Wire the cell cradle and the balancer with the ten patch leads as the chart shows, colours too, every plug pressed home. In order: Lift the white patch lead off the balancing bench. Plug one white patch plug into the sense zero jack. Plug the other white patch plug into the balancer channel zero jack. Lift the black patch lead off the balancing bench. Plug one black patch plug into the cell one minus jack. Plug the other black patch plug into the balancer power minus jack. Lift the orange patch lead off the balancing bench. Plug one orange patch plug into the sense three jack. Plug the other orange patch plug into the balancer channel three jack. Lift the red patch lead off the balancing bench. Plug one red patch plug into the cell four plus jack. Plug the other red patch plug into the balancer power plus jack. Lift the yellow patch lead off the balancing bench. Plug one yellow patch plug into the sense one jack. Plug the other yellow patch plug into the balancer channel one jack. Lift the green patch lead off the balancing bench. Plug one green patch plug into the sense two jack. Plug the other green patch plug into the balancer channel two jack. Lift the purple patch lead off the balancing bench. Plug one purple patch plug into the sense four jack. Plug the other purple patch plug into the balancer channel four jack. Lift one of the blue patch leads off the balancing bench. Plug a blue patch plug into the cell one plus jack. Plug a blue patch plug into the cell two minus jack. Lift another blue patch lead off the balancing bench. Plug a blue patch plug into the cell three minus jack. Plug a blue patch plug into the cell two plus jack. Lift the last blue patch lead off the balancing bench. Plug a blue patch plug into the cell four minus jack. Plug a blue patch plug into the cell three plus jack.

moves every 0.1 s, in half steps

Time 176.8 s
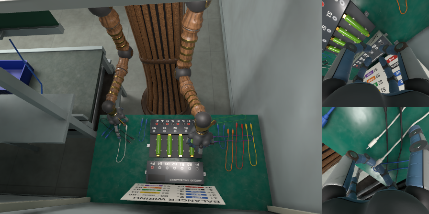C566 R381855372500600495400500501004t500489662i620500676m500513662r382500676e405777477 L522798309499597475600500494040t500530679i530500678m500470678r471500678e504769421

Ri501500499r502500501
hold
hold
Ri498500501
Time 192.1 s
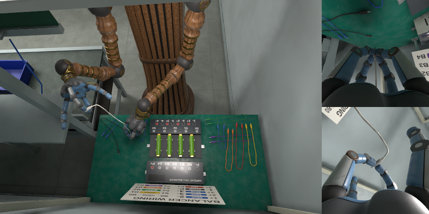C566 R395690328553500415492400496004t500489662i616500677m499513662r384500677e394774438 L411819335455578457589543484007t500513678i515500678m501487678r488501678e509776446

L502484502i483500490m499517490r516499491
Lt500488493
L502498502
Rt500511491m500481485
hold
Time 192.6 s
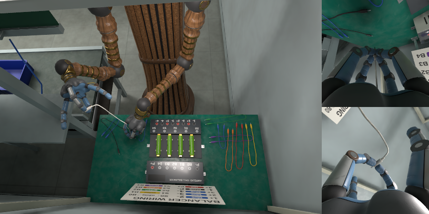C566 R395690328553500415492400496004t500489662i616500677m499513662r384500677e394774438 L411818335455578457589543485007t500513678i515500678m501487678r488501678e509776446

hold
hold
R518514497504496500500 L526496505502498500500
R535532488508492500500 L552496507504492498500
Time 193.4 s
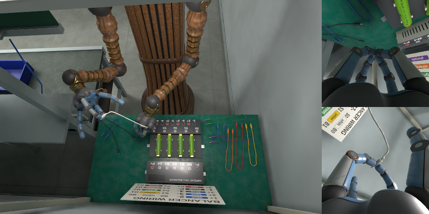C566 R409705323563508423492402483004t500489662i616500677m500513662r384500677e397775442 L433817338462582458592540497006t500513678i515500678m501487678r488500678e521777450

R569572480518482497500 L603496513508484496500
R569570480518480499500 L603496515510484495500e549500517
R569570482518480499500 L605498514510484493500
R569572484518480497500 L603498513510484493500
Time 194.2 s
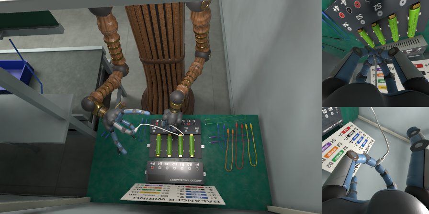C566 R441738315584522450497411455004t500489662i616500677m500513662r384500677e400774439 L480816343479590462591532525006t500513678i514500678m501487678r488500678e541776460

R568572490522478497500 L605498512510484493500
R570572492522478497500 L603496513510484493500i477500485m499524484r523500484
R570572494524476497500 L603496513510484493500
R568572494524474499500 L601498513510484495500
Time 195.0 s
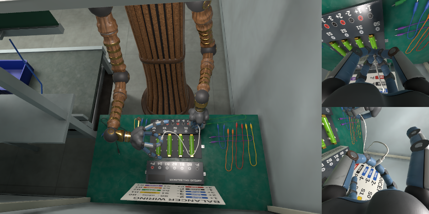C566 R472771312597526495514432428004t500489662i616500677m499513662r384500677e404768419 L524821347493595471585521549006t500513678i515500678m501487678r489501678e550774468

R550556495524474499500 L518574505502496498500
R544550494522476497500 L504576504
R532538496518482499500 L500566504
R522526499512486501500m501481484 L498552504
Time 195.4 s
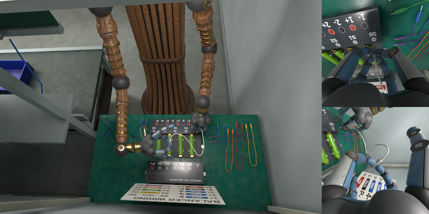C566 R482782311596522517526444421004t500489662i616500677m499513662r384500677e407759404 L527837347494596472584520550006t500513678i515500678m501487678r489501678e551773470

R510512501506492502500 L496528504
hold
hold
hold
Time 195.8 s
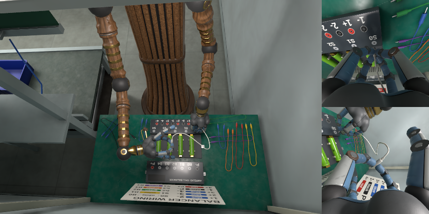C566 R483784311595522521530447421004t500489662i616500677m500513662r384500677e408757400 L527841348494596472584520550006t500513678i515500678m501487678r489501678e551773470

hold
hold
L498498500
R496496502 L496498500
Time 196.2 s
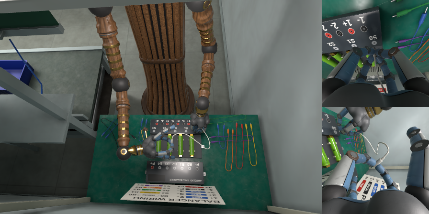C566 R483784311595522521530447421004t500489662i616500677m500513662r384500677e408757400 L526841348494596472584520550006t500513678i515500678m501487678r489501678e551773470

hold
R496498502
hold
hold
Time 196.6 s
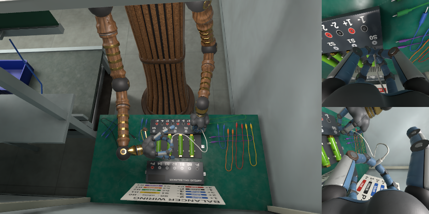C566 R483784311595522521530447421004t500489662i616500677m500513662r384500677e408757400 L526841347494596472584520550006t500513678i515500678m501487678r489501678e551773470

hold
hold
L498508504
L498516506
L498516506500500502500
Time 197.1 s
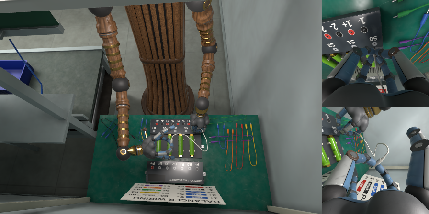C566 R483784311595522521530447421004t500489662i616500677m500513662r384500677e408757400 L526843348494596472584520550006t500513678i515500678m501487678r489501678e551773470

L498514504
L498512504
L498508502
L500506502
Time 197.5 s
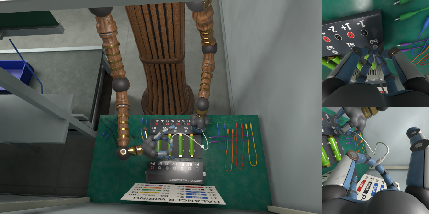C566 R483784311595522521530447421004t500489662i616500677m500513662r384500677e408757400 L526846348493596472584520550006t500513678i515500678m501487678r489501678e551773470

L498506502
hold
hold
hold
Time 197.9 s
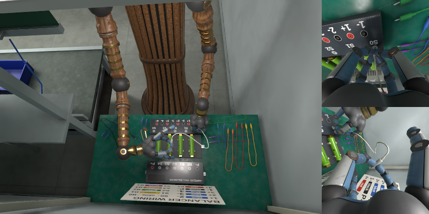C566 R483784311595522521530447421004t500489662i616500677m500513662r384500677e408757400 L526847348494596472584520550006t500513678i515500678m501487678r489501678e551773470

L498506502
L498510502t500480487i471500480m499530479r529499480
L500512502t500479486i470500479m499531478r530499479
L498512500i470500478r530499478
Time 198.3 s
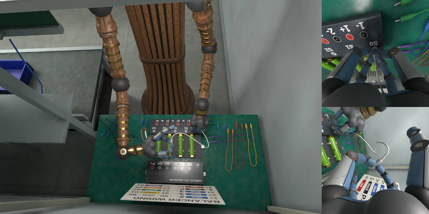C566 R483784311595522521530447421004t500489662i616500677m500513662r384500677e408757400 L526848348493596472584520550006t500512678i514500678m501487678r489501677e551773470

L498514500e502500492
L498516502
L498516502
hold
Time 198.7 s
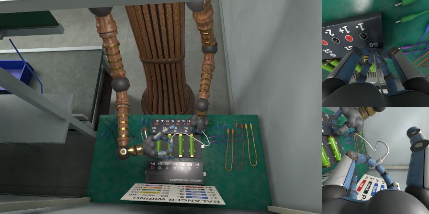C566 R483784311595522521530447421004t500489662i616500677m500513662r384500677e408757400 L526850348494596472584520550005t500512678i514500678m500487678r489501677e552773470

hold
hold
hold
hold
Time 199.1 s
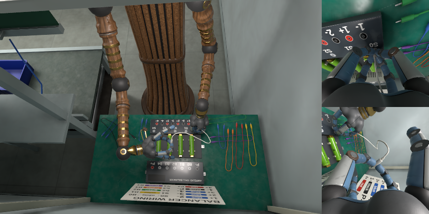C566 R483784311595522521530447421004t500489662i616500677m500513662r384500677e408757400 L526850348494596472584520550005t500512678i514500678m500487678r489501677e552773470

hold
Li470500479m500532477
Lt500482489i474500483m500528481r526500482
Lt500492496i489500494m500512494r512500494
Lt500501500i501500500m499500500r499500500
Lm500499500
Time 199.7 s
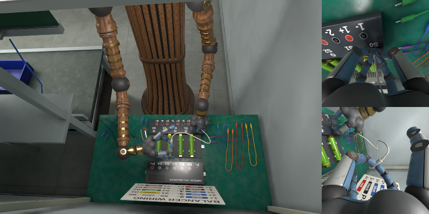C566 R483784311595522521530447421004t500489662i616500677m500513662r384500677e408757400 L526850348494596472584520550007t500513678i515500678m500486679r488501678e552773470

Lt500502499i501500499m500499499r499500499
Lt500502499i502500499m501498499r499500499
Lt500504500i504500500m500495500r495500500
Lt500512501i512500501m500489501r486499501
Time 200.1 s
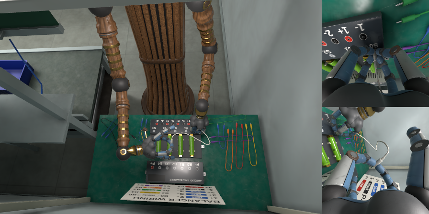C566 R483784311595522521530447421004t500489662i616500677m500513662r384500677e408757400 L526851348493596472584520550013t500516677i518500677m500484678r486501677e552773470

Lt500514501r488499501
Lt500514501
Lt500511502i506500502
L500498502m500498500
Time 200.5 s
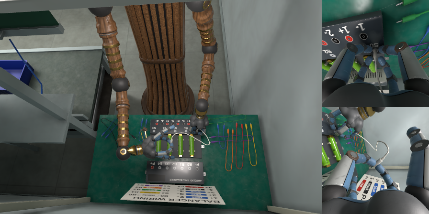C566 R483784311595522521530447421004t500489662i616500677m500513662r384500677e408757400 L526850348493596472584521550034t500527677i527500678m500474679r474500678e552773470

L502494502t500503501i500501500m500500498r500500499
L502490502t500496499i493500497m500506496r506500497
L500486502t500491497i487500494m500511494r511500495
L498476502t500488495i483500491m500515492r515500492
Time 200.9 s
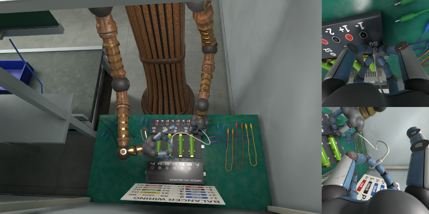C566 R483784311595522521530447421004t500489662i616500677m500513662r384500677e408757400 L526849348493596472584520550028t500526676i522500676m500479675r479500676e552773470

L498464504i488500494m500511494
L501450512t500498499i497500498m500503498r503500498
L503440522t500506504i509500505m500492505r491500505
L506434542t500515506i521500508m500480508r479500508
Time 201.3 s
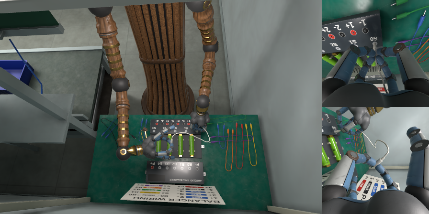C566 R483784311595522521530447421004t500489662i616500677m500513662r384500677e408757400 L527838350494596472584520550016t500521674i514500672m500485672r485500672e554772473

L511430563500502500500t500507505i512500507m500488507r488500507
L507432550494510498500t500501501i503500502m500497502r497500502
L495440520488522497500t500499500i502500501m500499501r499500501e539482522
L485450491484528495500t500497499i497500499m500504499r504500499e530488502
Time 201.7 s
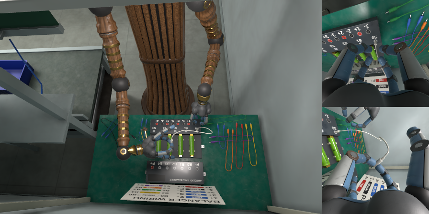C566 R483784312595522521530447421004t500489662i616500677m500513662r384500677e408757400 L528823360493594467588522542034t500528678i526500678m500474678r474500678e564767482

R498500500 L478458471482530495500t500491496i489500495m500512494r512500494e520494491
R506514500 L476462465480530495500t500499500i500500501m500501500r501500500
R516532501 L478462465480532495500m500496502r496500502
R528548505 L480462465480532495500
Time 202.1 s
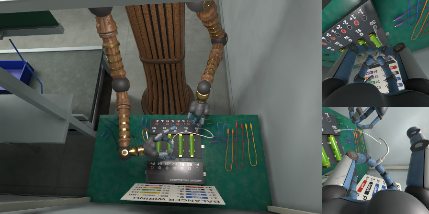C566 R485788311595522521530447421004t500489662i616500677m500513662r384500677e408756399 L523814351487589456596522516028t500525678i524500678m500477677r477500677e568766480

R534560504t500511492m499481484 L478462467480530495500t500502501
R532558502 L480462465480530495500
R524544501 L478462465478532495500
R512526503 L478462465478530495500
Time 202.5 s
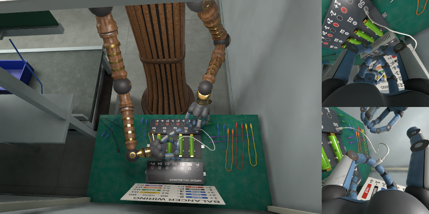C566 R492800311595521521530447421004t500489662i616500677m499513662r384500677e412752394 L518806343479582447598518489034t500527679i526500679m500474679r473500679e571765476

L478460465480530495500
R498500504500500500500 L478460465480532495500
L480462465478530495500
L480462465478530495500e526490469
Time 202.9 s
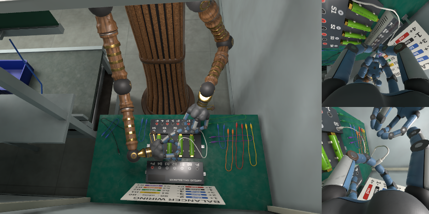C566 R493801311595521521529447421004t500489662i616500677m499513662r384500677e412752394 L513797334469575442593510464034t500527679i526500679m500474679r473500679e575764470

L478462465480530495500
L470462464480528497500
L458462466482526497500
L449470475488516499500
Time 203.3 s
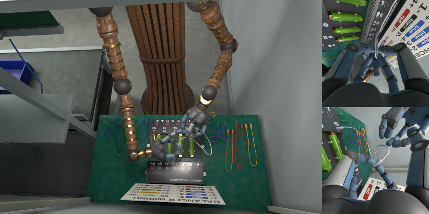C566 R493801311595521521530447421004t500489662i616500677m499513662r384500677e412752394 L507789326458568440582501443034t500527679i526500679m500474679r473500679e579763461

L447482485494506500500
L462490494
hold
hold
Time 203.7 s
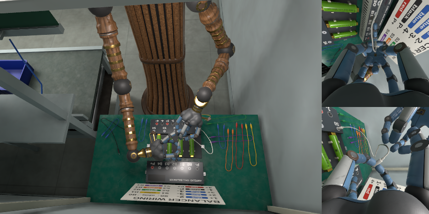C566 R493801311595521521529447421004t500489662i616500677m499513662r384500677e412752394 L499786323456566439581499441034t500527679i526500679m500474679r473500679e575765457

L500498504
hold
hold
hold
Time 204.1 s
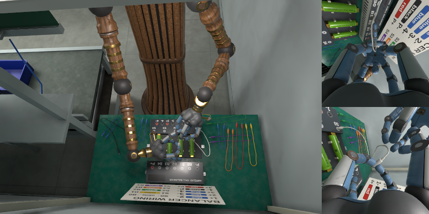C566 R493801311595521521530447421004t500489662i616500677m499513662r384500677e412752394 L499786323456566439581499441034t500527679i526500679m500474679r473500679e575765457

L496498504
hold
hold
hold
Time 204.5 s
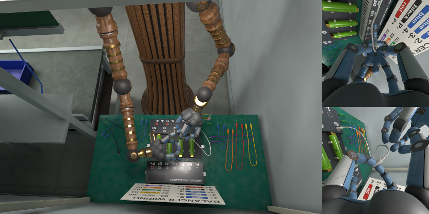C566 R493801311595521521529447421004t500489662i616500677m499513662r384500677e412752394 L499786323456566439581499441034t500527679i526500679m500474679r473500679e575765457

hold
hold
Rt500511491m501481484
hold
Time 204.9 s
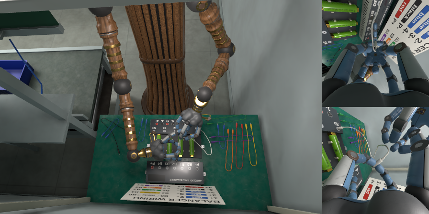C566 R493801311595521521529447421004t500489662i616500677m500513662r384500677e412752394 L499786323456566439581499441034t500527679i526500679m500474679r473500679e575765457

hold
hold
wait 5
L489512491502498496500
L481524479506494492500
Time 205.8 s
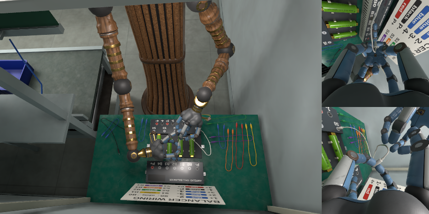C566 R493801311595521521530447421004t500489662i616500677m500512662r384500677e412752394 L498788322457567439581499441034t500527679i526500679m500474679r473500679e574766456

L476526471505492490500
L476526471505494490500
L481524479504496492500
R498496504 L487518487
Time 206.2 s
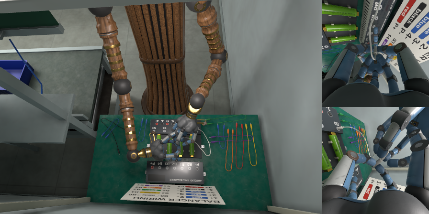C566 R493801311595521521529447421004t500489662i616500677m500512662r384500677e412752394 L494794316464572441583496445034t500527679i527500679m500474679r473500679e563770449

L491514490
L492512492
L494508496
hold
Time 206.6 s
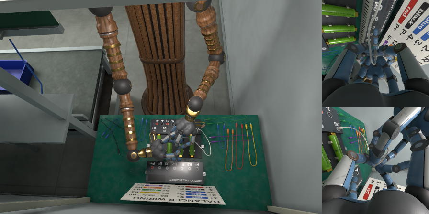C566 R493801311595521521530447421004t500489662i616500677m500512662r384500677e412752394 L493797314465572441583496445034t500527679i527500679m500474679r473500679e560771448

hold
Lt500498500i497500500m500503500r503500500
Lt500496500i495500500m500505500r505500500
Lt500496500i495500500m500505500r505500500
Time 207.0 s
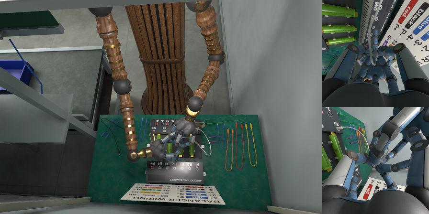C566 R493801311595521521529447421004t500489662i616500677m500512662r384500677e412752394 L492797314465572440583496445029t500524679i524500679m500476679r476500679e560771448

Lt500496501i495500500m500503500r506500500
Lt500496500i494500499m500500499r506500499
Lt500495500i494500500r507500499
Lt500494500i495500500r501500499
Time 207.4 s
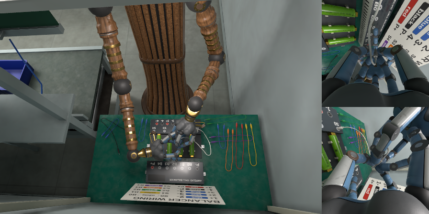C566 R493801311595521521529447421004t500489662i616500677m500513662r384500677e412752394 L493797314465572440583496445023t500519679i519500680m500476679r480499680e560771448

Lt500495500i500500499
L498498502t500499499i497500498m500502499r505501498
Lt500497497i491500496m500508497r512501495
Lt500499499i500499500m500505500r501501499
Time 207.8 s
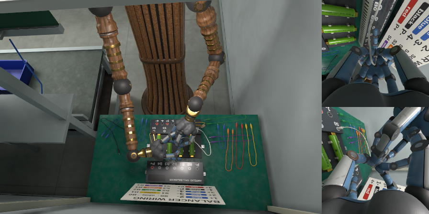C566 R493801311595521521529447421004t500489662i616500677m499513662r384500677e412752394 L493797313465572441583495445018t500516678i517501679m499479678r482499679e560771448

Lt500501500i501499500
Lt500502501i501499500m501503501
Li499499500m501501500r500501500
Lt500496498i492499496m501507496r507501497
Lt500495498r508501497
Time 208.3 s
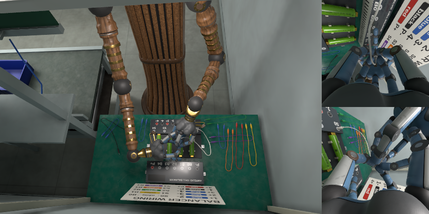C566 R493801311595521521529447421004t500489662i616500677m500513662r384500677e412752394 L493797314465572441583496445016t500517678i517501679m499481679r481499678e560771448

Lr507501497
Li492499496m501506497r506501497
Lt500496498i491500495m501507496r507501496
Lt500495497i489500494m501508495r508502495
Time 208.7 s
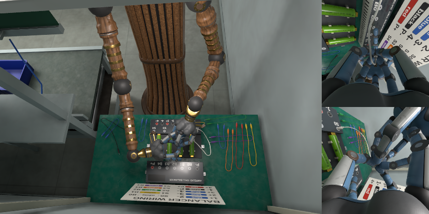C566 R493801311595521521530447421004t500489662i616500677m500512662r384500677e412752394 L493797314465572441583496445012t500515678i516501678m499483677r483498678e560771448

Li489499494m501509495r509502495
Lt500495497i490498495m501509496r510502495
Lt500494496i489498494m501509495r511502494
Lm501510495r512502494
